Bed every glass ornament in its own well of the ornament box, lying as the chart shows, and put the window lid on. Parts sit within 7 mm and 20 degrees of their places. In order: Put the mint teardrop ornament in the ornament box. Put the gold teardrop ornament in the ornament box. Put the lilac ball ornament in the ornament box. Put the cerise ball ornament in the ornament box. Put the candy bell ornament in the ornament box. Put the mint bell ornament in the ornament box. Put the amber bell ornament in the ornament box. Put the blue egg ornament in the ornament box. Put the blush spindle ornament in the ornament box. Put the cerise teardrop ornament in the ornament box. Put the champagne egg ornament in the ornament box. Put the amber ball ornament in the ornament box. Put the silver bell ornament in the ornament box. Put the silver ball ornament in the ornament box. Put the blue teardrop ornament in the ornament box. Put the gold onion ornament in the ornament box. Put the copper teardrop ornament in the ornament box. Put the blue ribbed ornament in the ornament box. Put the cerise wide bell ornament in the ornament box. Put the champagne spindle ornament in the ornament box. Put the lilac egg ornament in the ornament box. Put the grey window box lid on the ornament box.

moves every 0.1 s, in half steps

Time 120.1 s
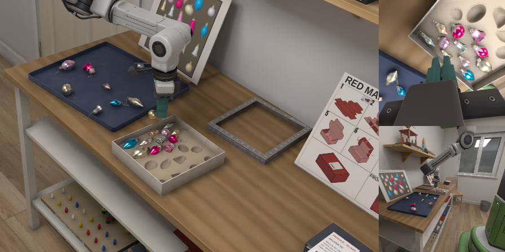C536 R499747605500600500518500402008e436683658

R520500370500456500500e561542419
R520500370499456498500e559536413
R520500370499456498500e558532409
R519500372500456500500e555526406
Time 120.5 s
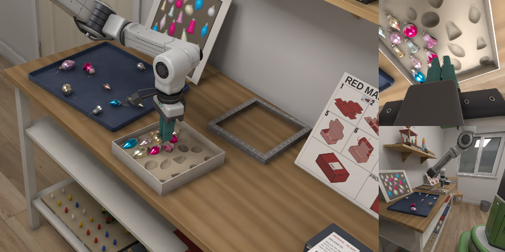C536 R503747578500600500548500412008e449690640

R517504387500460500500e548518412
R516508406499468498500e536512428
R510512437498478499500e520508451
R505514465498488499500
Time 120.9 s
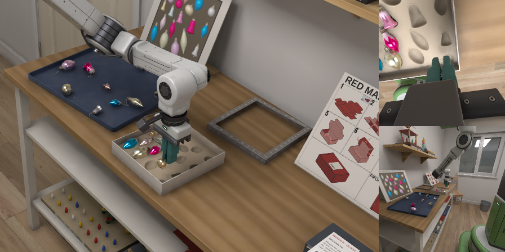C536 R506749558500600500567500426008e457693624

R503510487
hold
R500500500500500500500
hold
hold
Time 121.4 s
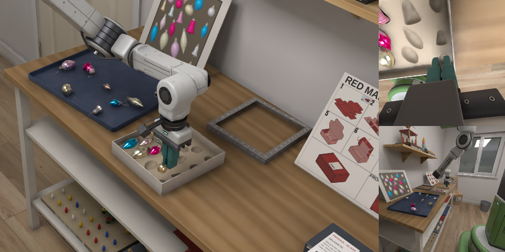C536 R506750556500600500569500428008e457694623

R501514502
R502530501500498500500
R501546502
R500552500
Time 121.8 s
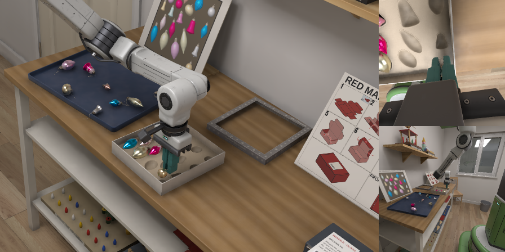C536 R507756556500600500570500428008e456695622

R500544500
R500526500500500500505
R500510500
R500504500
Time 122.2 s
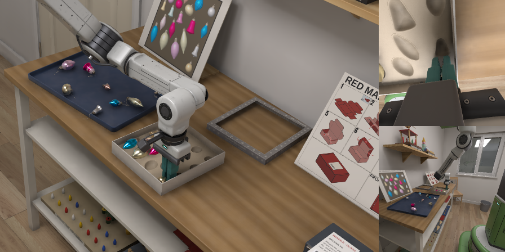C536 R507762556500600500570500428011e454697620

hold
hold
hold
hold
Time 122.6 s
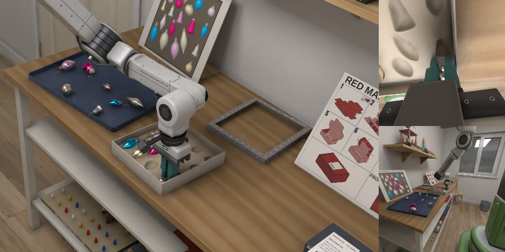C536 R507762556500600500570500428013e454697620

R500460500e511488511
R497424503e516480520
R485422521500498500500
R468444542500496500518
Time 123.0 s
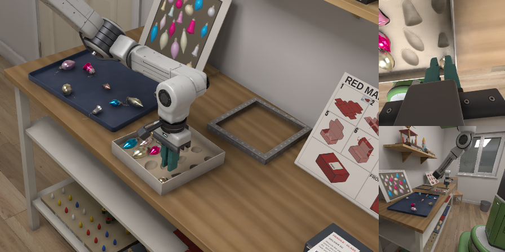C536 R506751558500600500570500429013e455694624

R448466573500494500500
R429484595501492502500e418514577
R421494605501490502500e403508583
R420498607502490501500e396500581
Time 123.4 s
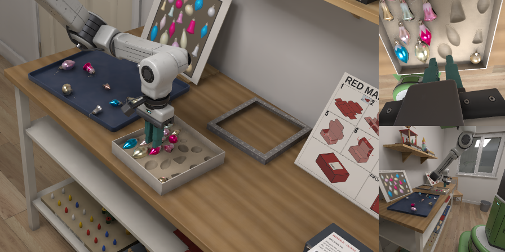C536 R493746576501600500574499433022e439697639

R420500607501492502500e391492578
R420502607501492502500e390482576
R420500607501490502500e388470575
R420500607501490502500e384460568
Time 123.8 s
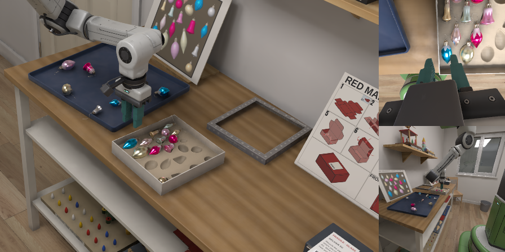C536 R476746598501600500578499438031e416693656

R420500607501490502500e382452560
R420502607501490502500e379448550
R421504605501492502500e378444540
R424510602500492500500e385442528
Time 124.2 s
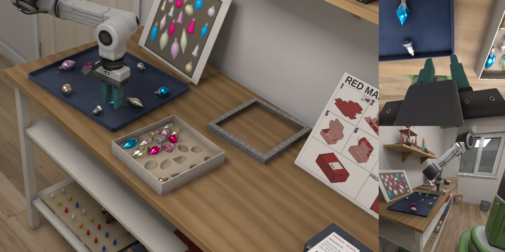C536 R460746621500600500582500443031e391683666

R436526584500492500500
R453540563
R474540534501498502500
R491532513
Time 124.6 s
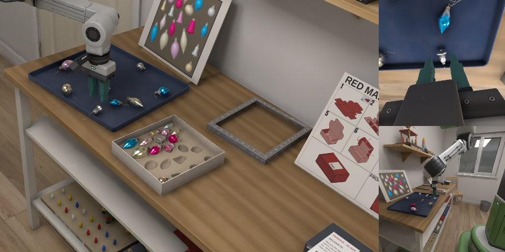C536 R450753634500600500584500446031e376676668

R499518502
R500506500
hold
hold
hold
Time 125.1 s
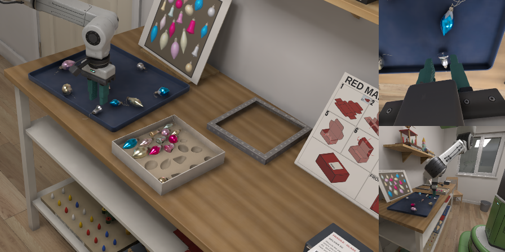C536 R450756635500600500584500446031e376677667

R501510498
R501522496
R501532496
R500534500500500500497
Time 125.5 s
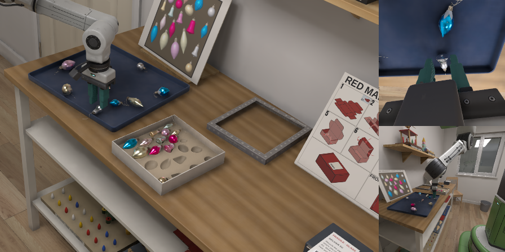C536 R450760634500600500584500446031e376679666

R500528500
R500518500
R500508500
R500502500
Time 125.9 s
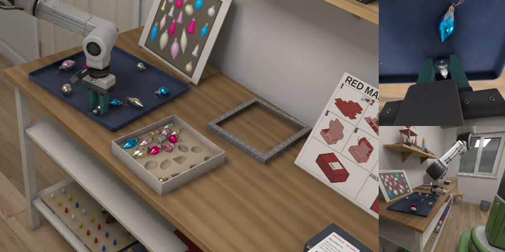C536 R450764634500600500584500446028e377681665

R500500500500500500497
hold
R500498500500500500497
hold
hold
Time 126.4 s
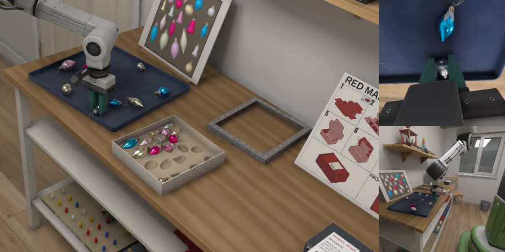C536 R450764634500600500584500446024e377680665

R500500500
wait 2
R500468500
R501438498500502500500
R507424490500514500500
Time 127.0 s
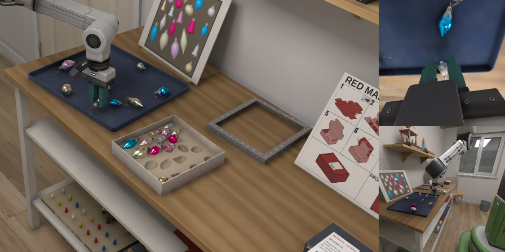C536 R450756634500600500583500445024e376678666

R518430476500530500500
R532452460500554500500
R545476444500572500500e596480533
R551492438500580500500
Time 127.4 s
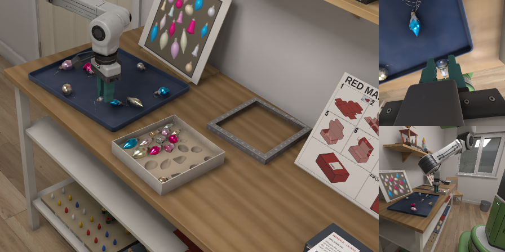C536 R457747625500600500554500416024e389674673

R551496436500582500500
R551498436500584500500
R551500438500584500500
R551500438500582500500
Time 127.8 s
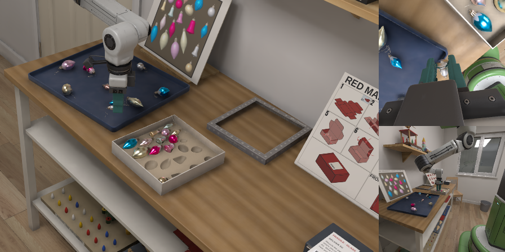C536 R468747611500600500496500400024e413671674

R551500436500582500500e616480484
R551500436500582500500e614476479
R551500438500582500500
R549498437500582500500
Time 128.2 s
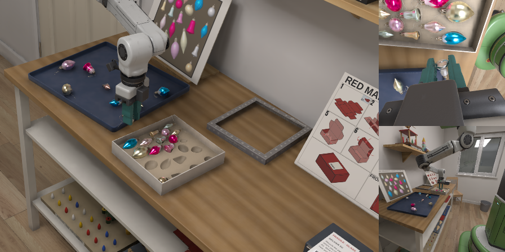C536 R479747598500600500440500420024e438667669

R551498438499582498500
R551498438498584501500
R551500436498584501500e589472448
R551500436499582498500
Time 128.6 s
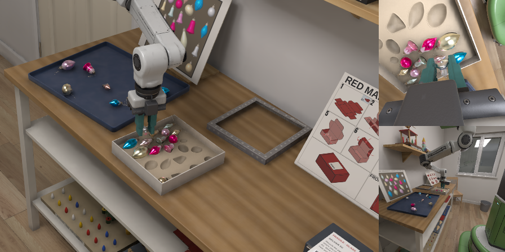C536 R489747585500600500405500469024e457662659

R549498439499582498500
R549498439500582500500
R549500439500584500500
R551500438500584500500e558480432
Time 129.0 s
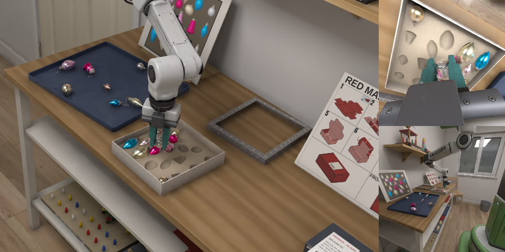C536 R500747572500600500404500529024e472658645

R550500440499580498500e552480432
R545502444499572498500
R537506454499560498500
R525512470500542500500
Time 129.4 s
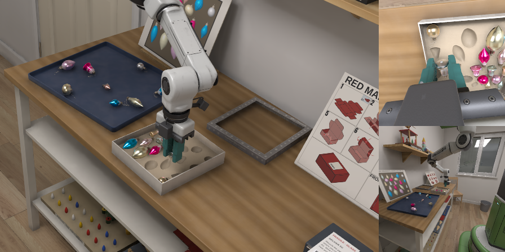C536 R509748561500600500429500570024e481655632

R512516484500524500500
R504510493500510500500
hold
R500500500
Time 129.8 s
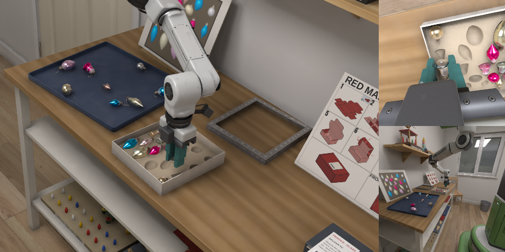C536 R510750559500600500434500575024e482657629

hold
hold
hold
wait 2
R501512502500506500500
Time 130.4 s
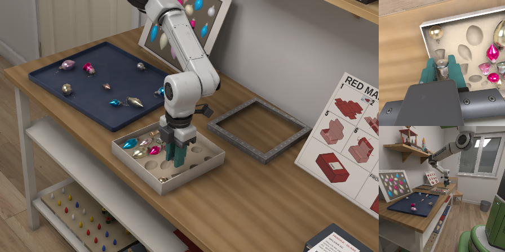C536 R510750559500600500434500575024e481657629

R501526504500510500500
R501540502
R502546499500504500500e496522487
R502538499e497518488
